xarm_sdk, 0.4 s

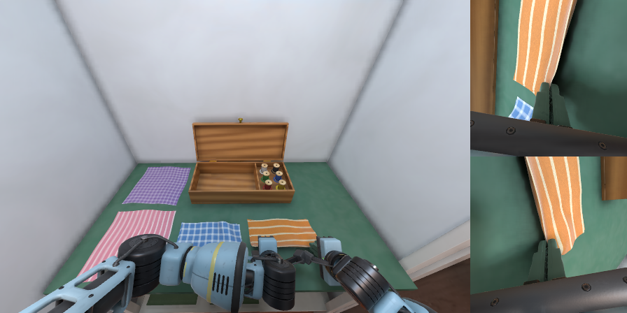R 386 -274 26, 64 0 -77, 77 0 64, 1. L 386 -93 29, 64 0 -77, -77 0 -64, 2. Base. Head 0 38. Camera 152 0 609, 79 0 -62, 0 -100 0
right.set_servo_cartesian([385.6, -273.7, 25.8, 140.2, 0.2, 90.2])
right.set_gripper_position(10)
left.set_servo_cartesian([385.8, -93.1, 29.2, -140.0, 0.0, -89.8])
left.set_gripper_position(14)
base.move(0.0, 0.0, 0.0)
head.move(-0.1, 38.0)

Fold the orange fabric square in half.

right.set_servo_cartesian([385.6, -273.7, 25.9, 140.1, 0.2, 90.2])
right.set_gripper_position(157)
left.set_servo_cartesian([385.8, -93.2, 29.2, -140.2, 0.0, -89.8])
left.set_gripper_position(153)
base.move(-0.1, -0.1, 0.0)
head.move(-0.2, 38.0)
